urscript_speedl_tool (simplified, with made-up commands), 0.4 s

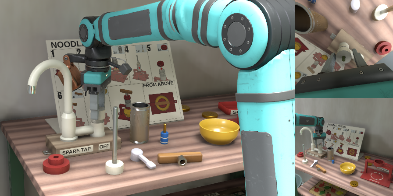R -123 413 1218, 0 100 0, -18 0 -98, 53. Camera 515, 1 29 96, 100 -4 0

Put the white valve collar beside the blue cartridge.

speedl(in_tool([0.000, 0.001, 0.004, -0.01, 0.00, 1.63]), a=5)
rq_move(133)
